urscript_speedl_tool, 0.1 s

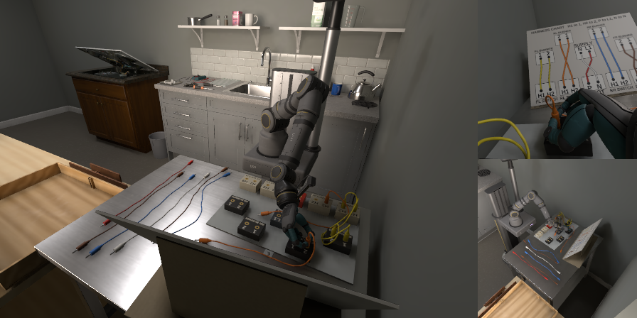R 185 481 417, 58 55 -60, -67 -9 -73, 1, tips 18 29 90, 16 48 91, 5 38 52. Base. Camera 621, 1 49 87, 100 -1 0

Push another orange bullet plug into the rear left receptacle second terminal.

speedl(in_tool([-0.008, -0.002, 0.004, -0.07, 0.00, -0.10]), a=5)
rq_move(255)
set_thumb([0.000, 0.000, 0.000])
set_index([0.000, 0.000, 0.000])
set_middle([0.000, 0.000, 0.000])
set_base([0.000, 0.000, 0.00])
